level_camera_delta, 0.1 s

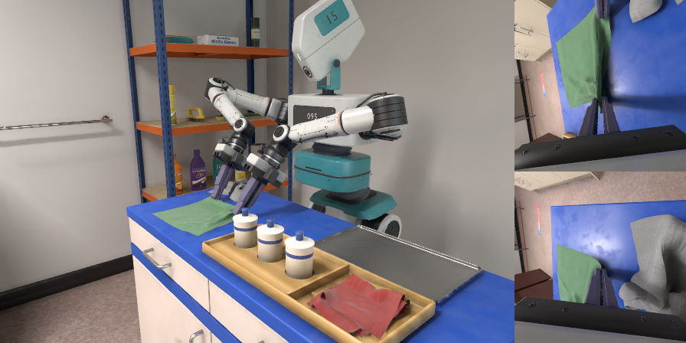R -144 380 1215, -37 82 -43, 66 56 50, 2. L -57 377 1038, -54 82 -19, 66 56 50, 11. Base. Camera 404, 0 24 97, 100 1 0

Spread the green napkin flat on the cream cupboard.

R499499499500500500508 L498499498500500500510 B500500500
